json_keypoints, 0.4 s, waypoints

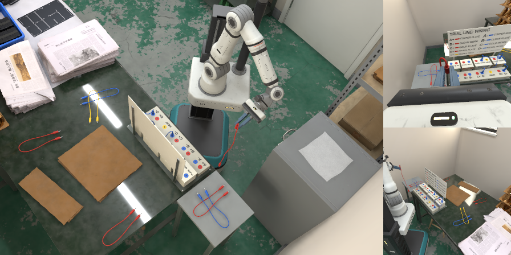R 443 114 397, 59 -63 -50, -73 -68 0, 11. Base. Camera 1343 -178 1888, -50 4 -87, -9 99 10
{"arm": {"points": [371.7, 190.4, 456.3, 454.2, 124.9, 396.7, 431.5, 103.7, 396.8]}, "base": [0.0, 0.0, 0.000]}

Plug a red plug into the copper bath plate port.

{"arm": {"points": [368.1, 187.6, 486.6, 449.2, 121.5, 427.0, 435.1, 107.2, 427.1]}}
